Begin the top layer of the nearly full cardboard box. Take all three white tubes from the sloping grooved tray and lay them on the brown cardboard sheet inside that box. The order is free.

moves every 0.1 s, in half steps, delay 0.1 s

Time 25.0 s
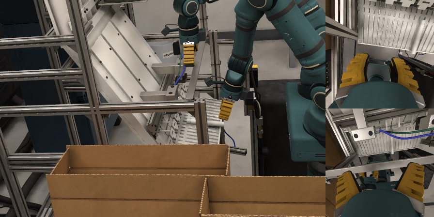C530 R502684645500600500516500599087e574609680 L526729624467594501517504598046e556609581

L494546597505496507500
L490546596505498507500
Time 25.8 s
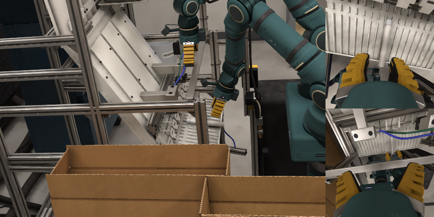C530 R502684645500600500516500599087e574609680 L520751663460592504512501599046e548632617

L480512515
hold
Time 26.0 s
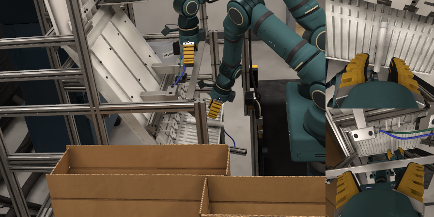C530 R502684645500600500516500599087e574609680 L517753666459591505512500599046e548636621

hold
hold
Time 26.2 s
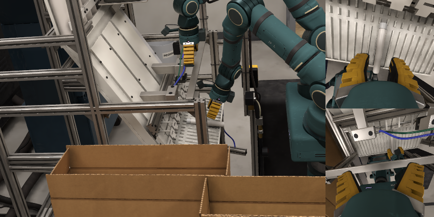C530 R502684645500600500516500599087e574609680 L516753666459591505512500599046e548636621

hold
Le515498513
Le533494525
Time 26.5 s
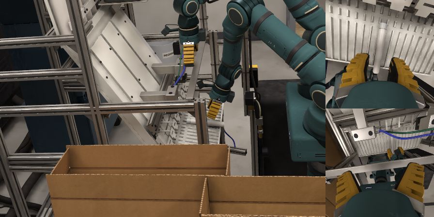C530 R502684645500600500516500599087e574609680 L516753666459591505512500599046e548636621

Le540494531
L500500500e541494529
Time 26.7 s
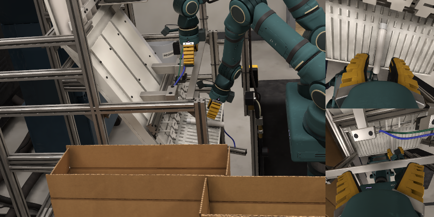C530 R502685645500600500516500599087e574609680 L516753666459591505513500599046e551635623

L489502501e526502522
L468506504
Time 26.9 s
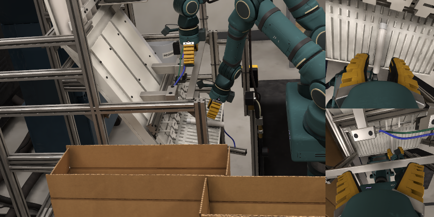C530 R502684645500600500516500599087e574609680 L516753666459591505512500599046e556635627

L448514506
L437528507
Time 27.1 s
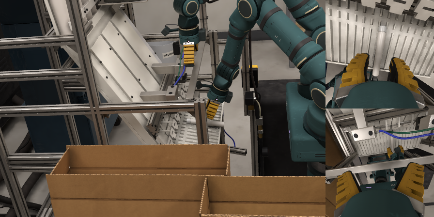C530 R502684645500600500516500599087e574609680 L513754666459591505513500599046e555636628

L442536506e471544510
L462536505e495536522
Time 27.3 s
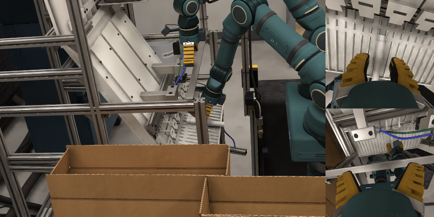C530 R502684645500600500516500599087e574609680 L506757667459591505512500599046e550641627

L481528505500502503500e500528518
L494514500e501514508
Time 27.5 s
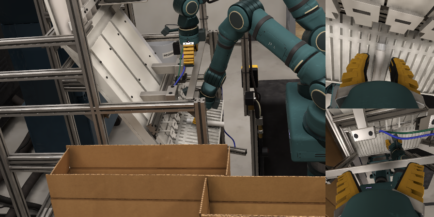C530 R502684645500600500516500599087e574609680 L501761668459591505512500599046e549645629

L498504499e502502504
hold
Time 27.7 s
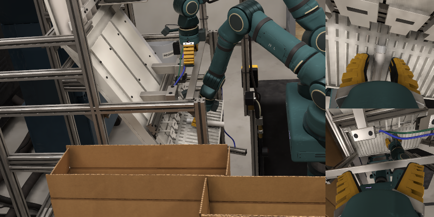C530 R502685645500600500516500599087e574609680 L501763668458591505513500599046e549647630

L500500500500500500466
L500500500
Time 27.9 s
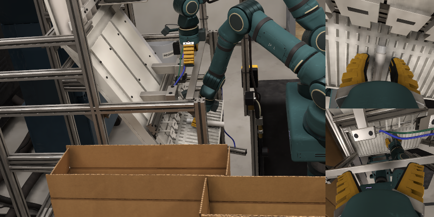C530 R502684645500600500516500599087e574609680 L501763668458591505513500599046e549646630

hold
hold
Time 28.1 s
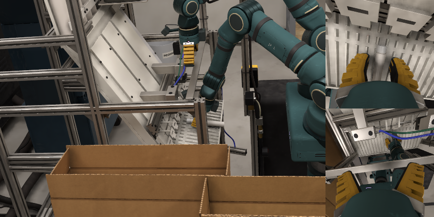C530 R502685645500600500516500599087e574609680 L501763668458591505513500599046e549647630

hold
hold
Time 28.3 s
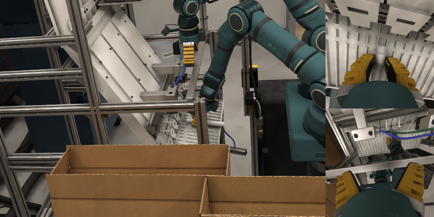C530 R502684645500600500516500599087e574609680 L501763668458591505513500599020e549646630

hold
hold
